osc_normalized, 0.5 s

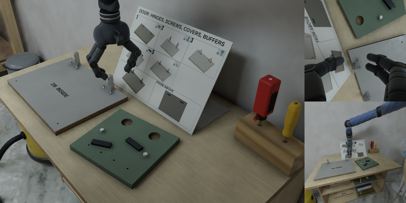R 735 -167 130, 0 0 -100, -66 75 0, 60, tips 0 -42 167, 15 40 169, -15 40 169. Base. Camera -70 -588 662, 76 28 -59, 33 -94 -1

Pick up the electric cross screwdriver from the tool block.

[-0.193, -0.333, 0.114, -0.004, 0.010, -0.563, 0.21, 0.000, 0.000, 0.000, 0.000, 0.000, 0.000, 0.000, 0.000, 0.000, 0.000, 0.000, 0.000]
